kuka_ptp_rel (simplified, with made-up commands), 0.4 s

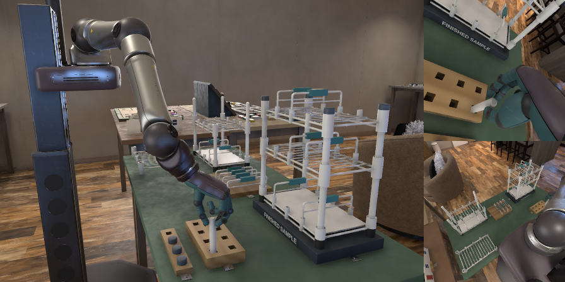R joints 70 94 -17 40 -106 -48 72, 311 -600 114, 0 0 -100, 98 -21 0, 14, tips 16 32 124, 24 62 125, 7 59 126, -10 40 66, -21 39 59. Torso joints 888. Base. Camera 83 -1282 481, 31 92 -23, 95 -32 -1

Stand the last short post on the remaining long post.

PTP_REL {A1 0.03, A2 0.30, A3 -0.04, A4 -0.35, A5 0.01, A6 0.01, A7 0.07}
GRIP(9.4)
SET_thumb({thumb_x -0.1, thumb_y -1.4, thumb_z 0.1})
SET_index({index_x 0.1, index_y -5.7, index_z 0.2})
SET_middle({middle_x 0.0, middle_y -0.3, middle_z -0.7})
